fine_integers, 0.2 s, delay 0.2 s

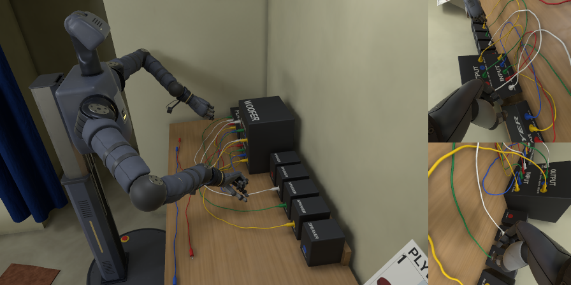R 538 -253 87, 62 -39 -68, 42 90 -13, 6, tips 15 31 125, 15 62 126, 6 44 74, -10 40 67, -21 39 60. L 488 253 186, 62 38 -69, -40 91 14, 6, tips 15 -32 124, 16 -62 125, 6 -44 74, -10 -40 66, -22 -39 60. Base. Camera 335 -1157 915, 10 84 -53, 98 -16 -7
53795,-25310,8666,4464,23014,-3750,640,1521,3132,12467,1540,6176,12551,611,4367,7405,-977,4014,6656,-2140,3896,5992,48810,25269,18642,-4144,23220,3644,577,1516,-3184,12422,1578,-6157,12507,650,-4364,7447,-996,-4005,6592,-2158,-3873,5969,0,0,0

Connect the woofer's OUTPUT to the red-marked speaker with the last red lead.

47311,-29158,8306,8151,22132,-4694,680,1525,3115,12471,1595,6265,12576,574,4387,7356,-1008,3997,6686,-2119,3898,6003,43683,28484,15579,-7752,22313,4515,582,1518,-3160,12427,1568,-6202,12516,647,-4351,7490,-1006,-4086,6629,-2107,-3855,5922,-7,0,1
